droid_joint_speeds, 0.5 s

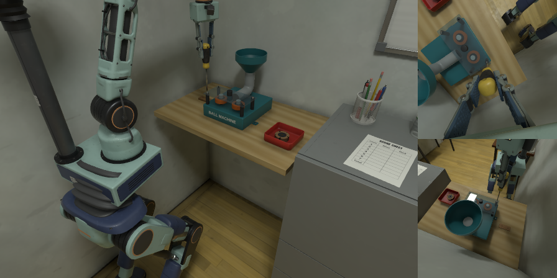R joints 15 14 11 82 -3 84 -66, 497 -49 1096, 0 0 -100, -89 46 0, 32. Torso joints 260. Base. Camera -446 -622 1425, 70 43 -57, 50 -86 -2

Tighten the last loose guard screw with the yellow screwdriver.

[0.19, 0.02, 0.24, 0.00, -0.07, 0.01, -2.12, 0.84, 0.000, 0.000, 0.000, 0.000]
